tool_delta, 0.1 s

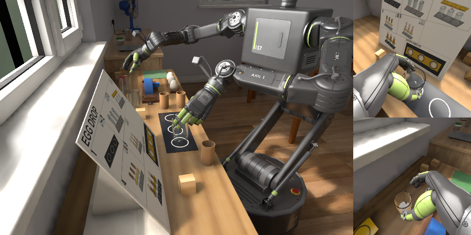R -252 360 1228, -51 82 -27, -48 0 88, 73, tips 15 3 124, 24 91 125, 6 91 125, -10 40 66, -22 39 60. L 12 393 721, -50 83 23, 41 -1 91, 50, tips 15 -13 124, 24 -78 126, 7 -78 125, -10 -43 56, -22 -42 51. Base. Camera 482, 0 46 89, 100 1 0

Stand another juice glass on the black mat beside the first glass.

R500500500500500500499t500500500i500500500m500500500r500500500l500499499 L499500502500500500485t502487499i499506499m500506499r500500500l501501501 B500500500
